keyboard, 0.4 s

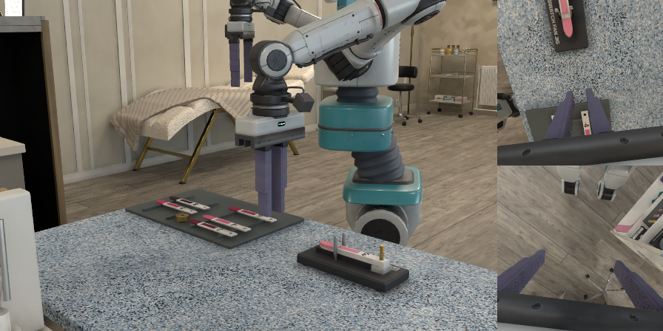R -21 154 1691, 0 100 0, -26 0 -97, 128. L 36 313 981, 0 100 0, -71 0 -71, 23. Camera 387, 0 23 97, 100 1 0

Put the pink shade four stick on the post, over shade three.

L> a40 f30 w39
